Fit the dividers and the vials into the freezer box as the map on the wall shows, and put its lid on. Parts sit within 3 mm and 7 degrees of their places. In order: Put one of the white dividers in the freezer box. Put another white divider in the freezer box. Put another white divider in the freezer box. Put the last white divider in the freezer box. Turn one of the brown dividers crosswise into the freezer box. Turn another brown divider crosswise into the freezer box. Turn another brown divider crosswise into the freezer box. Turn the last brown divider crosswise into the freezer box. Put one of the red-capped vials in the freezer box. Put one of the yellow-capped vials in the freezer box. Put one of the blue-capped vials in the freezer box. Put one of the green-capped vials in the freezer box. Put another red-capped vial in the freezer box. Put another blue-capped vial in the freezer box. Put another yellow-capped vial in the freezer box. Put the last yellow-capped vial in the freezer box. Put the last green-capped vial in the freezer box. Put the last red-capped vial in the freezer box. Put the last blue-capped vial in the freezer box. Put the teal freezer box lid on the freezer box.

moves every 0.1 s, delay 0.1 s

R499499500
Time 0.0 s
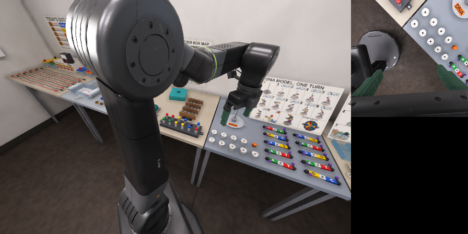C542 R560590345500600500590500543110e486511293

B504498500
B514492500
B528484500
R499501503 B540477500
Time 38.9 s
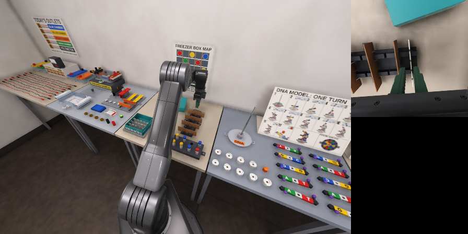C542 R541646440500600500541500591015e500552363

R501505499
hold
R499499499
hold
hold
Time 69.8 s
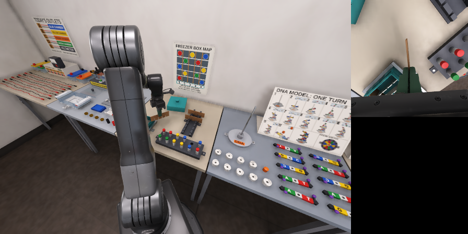C542 R473637406500600500548500412001e468523331

R464499500500482500500
R464500500500482500500
R465500500500482500500
R465500500500482501500
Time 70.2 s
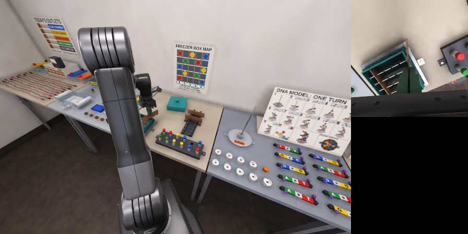C542 R457637406501600500571500429001e461523331

R465501500500483501500
R467503501500484500500
R474505501500486500500
R483507500500490501500
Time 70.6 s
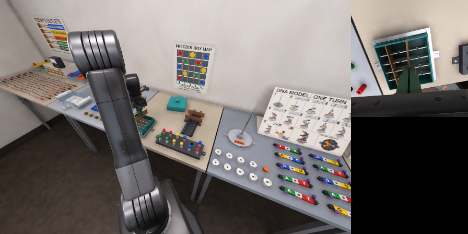C542 R442638407501600500587499450001e454525333

R492507499501495501500
R498507499
R500505499500500500500
hold
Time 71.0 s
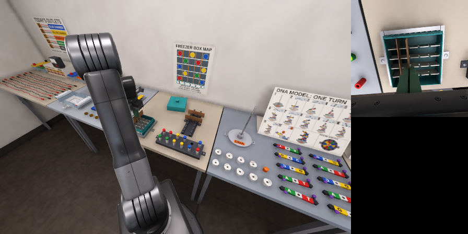C542 R437641407500600501591500459001e452527334

hold
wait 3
R501499500
hold
R501499499
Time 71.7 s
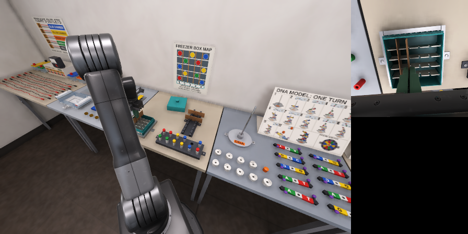C542 R437642407500600500591500459001e452527334

hold
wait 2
R500501499
R500502499
R500503499
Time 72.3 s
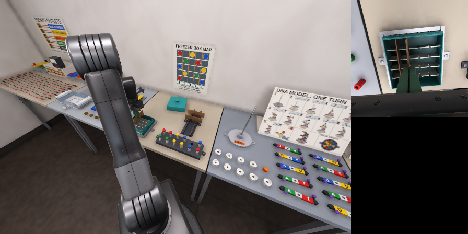C542 R437642407500600500591500459001e452527334

R500504499
R501505499
R501505499
R500505499
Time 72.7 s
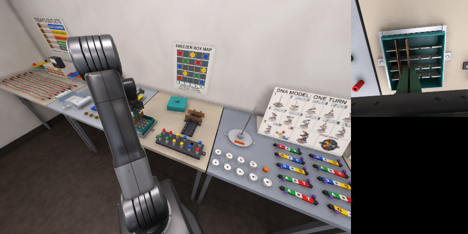C542 R437644407500600500591500459001e451528335

R500505499
R500505499
R501504499
R500504499
